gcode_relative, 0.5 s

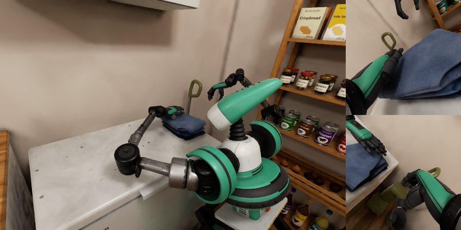R 482 -289 1042, 6 1 -100, 97 25 6, 46, tips 14 16 124, 21 77 126, 4 78 126, -12 78 122, -27 80 109. L 581 -40 907, 14 -42 -90, -25 86 -44, 28, tips 54 -104 76, 27 -142 98, 5 -153 102, -18 -145 97, -40 -123 85. Base. Camera -137 620 1420, 67 -60 -44, -64 -77 8

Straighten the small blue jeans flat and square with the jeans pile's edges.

T1 G91 G1 X0.0 Y0.0 Z0.0 A0.0 B0.0 C0.0 S46.1
T2 G91 G1 X-62.2 Y-11.3 Z5.4 A-0.2 B0.1 C-2.5 S29.3
T2 M100 (thumb) 1.1 0.0 -0.7
T2 M100 (index) 0.0 -0.8 -0.9
